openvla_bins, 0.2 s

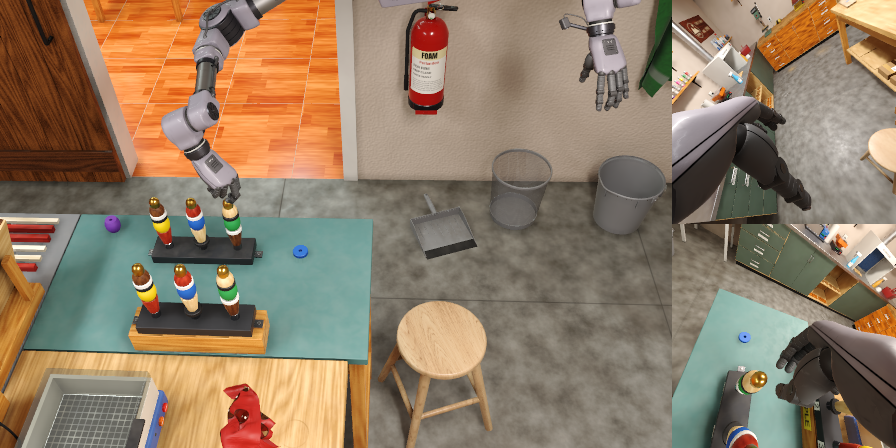R -290 -79 1749, -9 62 78, 87 43 -23, 19, tips 8 30 124, 22 63 124, 5 66 125, -12 42 57, -28 40 51. L 641 -329 1692, 5 68 73, -19 -72 67, 96, tips 15 12 123, 26 -105 124, 5 -106 125, -16 -106 122, -40 -102 103. Base. Camera 1482, -5 -68 -73

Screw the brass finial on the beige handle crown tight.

127 124 105 128 128 128 91 132 122 128 129 136 129 128 133 128 128 126 133 129 127 131 128 128 128 128 128 128 255 128 128 128 128 128 128 128 128 128 128 128 128 128 128 128 128 128 128
